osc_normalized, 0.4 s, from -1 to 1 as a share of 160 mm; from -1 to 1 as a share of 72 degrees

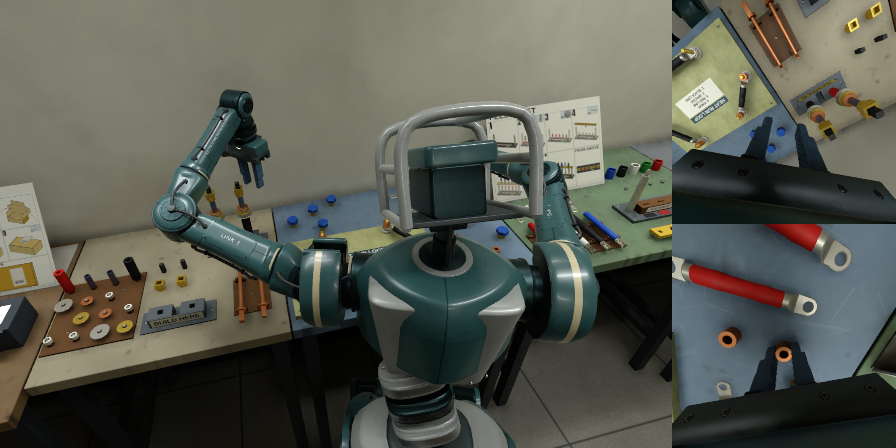R 620 -132 18, 0 0 -100, 75 -66 0, 20. L 371 449 267, 0 -1 -100, 43 90 -1, 33. Base. Camera -497 92 822, 78 13 -62, 12 -99 -6

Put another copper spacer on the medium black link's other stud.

[-0.040, 0.008, 0.089, 0.000, 0.000, 0.000, 0.80, 0.000, 0.000, 0.000, 0.000, 0.000, 0.000, 0.40, 0.000, 0.000, 0.000]
